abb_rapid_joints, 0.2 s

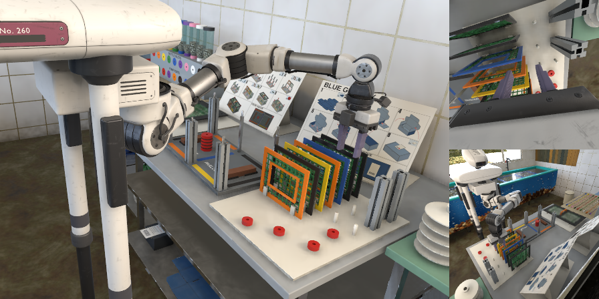R joints -24 110 89 86 70 93 -62, 760 -193 994, 0 0 -100, 0 -100 0, 47. Torso joints 583. Base. Camera -85 -803 1405, 53 75 -41, 83 -55 6
MoveAbsJ [-24.5,110.1,88.7,85.6,70.0,92.9,-61.6], vmax, fine, tool0;
g_MoveTo 46.8;
Set_torso [582.8];
Set_base [0.0,0.0,0.0];

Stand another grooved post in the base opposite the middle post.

MoveAbsJ [-16.1,109.5,90.7,79.7,70.7,92.7,-63.7], vmax, fine, tool0;
